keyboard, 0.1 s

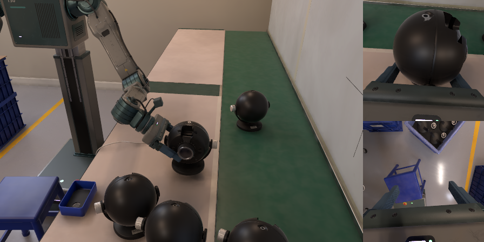R -955 535 790, 0 100 0, -99 0 14, 110. L -4 543 775, 81 58 -12, -16 2 -99, 97. Camera 639, 0 50 87, 100 0 0

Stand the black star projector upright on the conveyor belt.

R> f2 L> x10
